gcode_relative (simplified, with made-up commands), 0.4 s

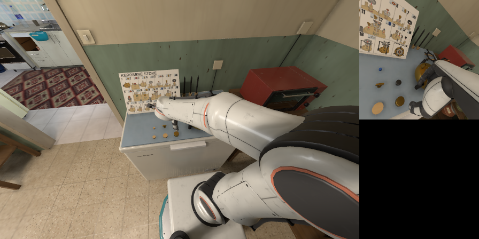R 469 75 122, -1 -1 -100, 77 -64 0, 38, tips 22 24 177, 22 105 178, 9 62 105, -14 57 94, -30 55 84. Base. Head -8 50. Camera 17 146 708, 64 -9 -77, -14 -99 0

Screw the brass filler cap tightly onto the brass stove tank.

G91 G1 X-3.7 Y22.8 Z-42.3 A0.0 B0.0 C0.0 S35.9
M100 (thumb) -0.6 3.6 0.1
M100 (index) -0.6 3.0 0.0
